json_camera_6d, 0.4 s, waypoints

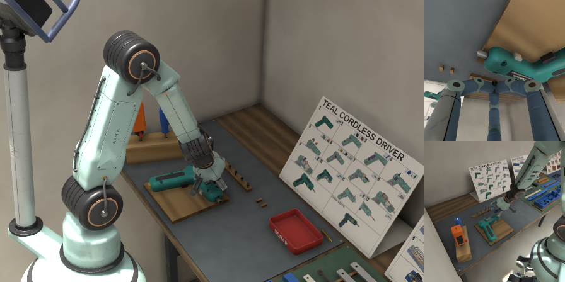R 16 118 1839, 24 43 87, -54 -68 49, 1, tips 0 -8 132, 7 5 132, -7 4 132. Base. Camera 1263, 0 -80 -59
{"arm": {"position": [0.016, 0.118, 1.839], "rotation": [-0.803, 0.592, -0.067, -0.543, -0.682, 0.490], "gripper": 0.001, "thumb": [0.000, -0.008, 0.132], "index": [0.007, 0.005, 0.132], "middle": [-0.007, 0.004, 0.132]}, "base": [0.000, 0.000, 0.000]}

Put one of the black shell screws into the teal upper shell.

{"arm": {"position": [0.017, 0.118, 1.839], "rotation": [-0.765, 0.641, -0.060, -0.535, -0.582, 0.612], "gripper": 0.000, "thumb": [0.000, -0.007, 0.132], "index": [0.004, 0.003, 0.130], "middle": [-0.005, 0.003, 0.131]}, "base": [0.000, 0.000, 0.001]}
